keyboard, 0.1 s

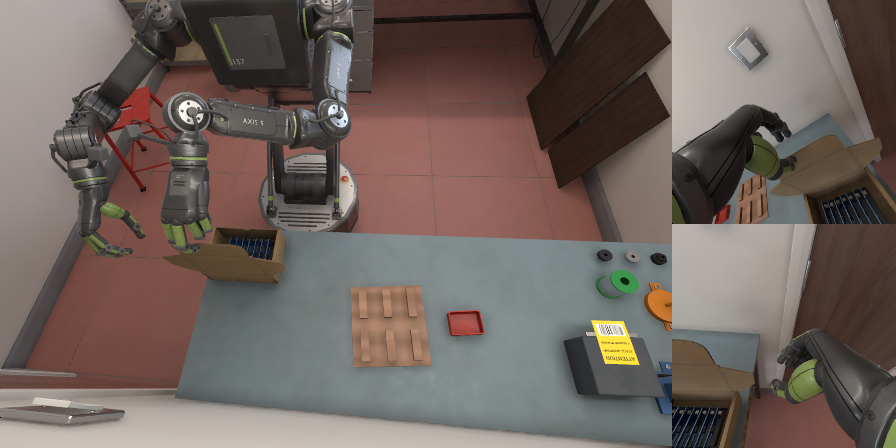R -504 604 287, 44 86 -27, -38 -9 -92, 27, tips 16 25 124, 21 66 125, 4 68 125, -12 70 121, -28 72 109. L -314 528 260, -5 97 -25, 7 26 96, 30, tips 15 -24 124, 24 -69 125, 7 -70 125, -10 -40 66, -21 -39 60. Base. Camera 813, -7 88 46, 100 8 0

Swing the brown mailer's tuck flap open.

R> z2 thumb -1 -4 1 index 0 4 1 middle 0 2 1
